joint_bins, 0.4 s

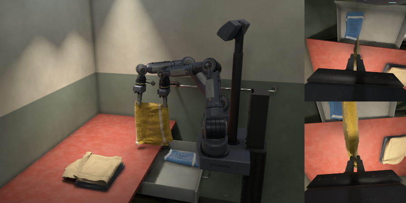R joints -4 44 26 61 -33 82 29, 585 -92 1135, 7 11 -99, -1 99 11, 8. L joints -79 52 -63 83 33 78 16, 407 -88 1136, 0 -10 -99, 0 99 -10, 7. Torso joints 582. Base. Camera -36 1680 1768, 27 -91 -32, -96 -28 -2

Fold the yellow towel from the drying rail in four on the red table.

128 127 128 129 128 128 128 11 127 128 128 129 128 128 128 16 128 207 98 128
